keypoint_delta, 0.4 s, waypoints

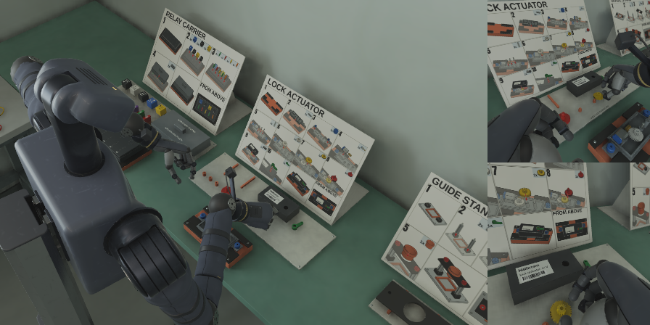R 41 1351 1038, 1 89 46, 100 1 -3, 10, tips 18 29 106, 17 64 108, 7 43 74, -10 40 66, -21 39 59. L -185 1266 1115, 24 81 -54, -91 0 -41, 14, tips 15 -26 125, 15 -67 126, 7 -44 74, -10 -40 66, -21 -39 60. Camera 1388, 0 73 68, 100 1 0

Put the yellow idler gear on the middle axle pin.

R508521510501500500501499500t500500500i500500500m500500500r500500500l500500500 L500500499504500503496500499t500500500i500500500m500500500r500500500l500500500
